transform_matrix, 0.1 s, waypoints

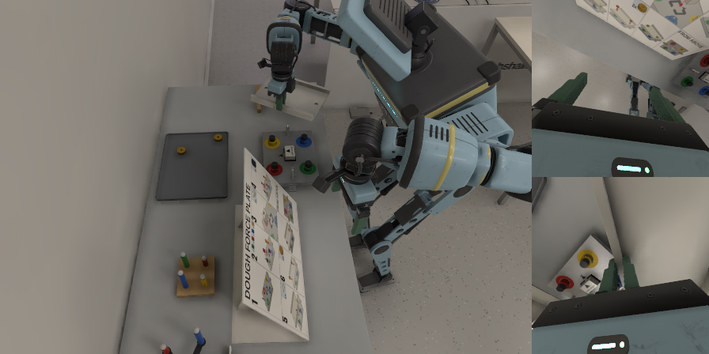R 422 -222 116, 0 1 -100, -67 -74 -1, 12. L 435 348 288, 0 0 -100, 0 -100 0, 110. Base. Camera 730 787 1006, -15 -61 -77, -97 25 -1
right matrix: 0.743 -0.670 0.004 0.422 -0.670 -0.743 0.008 -0.222 -0.002 -0.009 -1.000 0.116; gripper: 0.012
left matrix: 1.000 0.001 0.001 0.435 0.001 -1.000 0.001 0.348 0.001 -0.001 -1.000 0.288; gripper: 0.110
base: 0.000 0.000 0.000

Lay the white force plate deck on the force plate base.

right matrix: 0.574 -0.819 0.000 0.440 -0.819 -0.574 -0.001 -0.187 0.001 0.000 -1.000 0.116; gripper: 0.000
left matrix: 1.000 0.001 0.000 0.435 0.001 -1.000 0.000 0.348 0.000 0.000 -1.000 0.288
base: 0.000 0.000 -0.001
